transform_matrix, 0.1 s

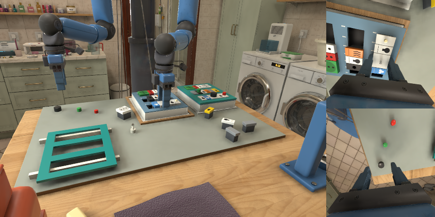R 324 -353 124, 1 0 -100, 98 20 1, 58. L 408 47 69, 0 0 -100, 98 22 0, 43. Base. Camera 1164 -70 386, -90 14 -41, 14 99 2
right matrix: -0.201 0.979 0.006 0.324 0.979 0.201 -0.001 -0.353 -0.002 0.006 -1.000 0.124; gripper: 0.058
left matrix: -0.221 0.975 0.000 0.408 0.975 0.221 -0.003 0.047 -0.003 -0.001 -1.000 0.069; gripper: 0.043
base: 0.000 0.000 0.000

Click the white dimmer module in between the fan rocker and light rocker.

right matrix: -0.202 0.979 0.005 0.325 0.979 0.202 0.000 -0.353 -0.001 0.005 -1.000 0.123
left matrix: -0.222 0.975 -0.007 0.408 0.975 0.222 -0.002 0.048 0.000 -0.007 -1.000 0.055; gripper: 0.031
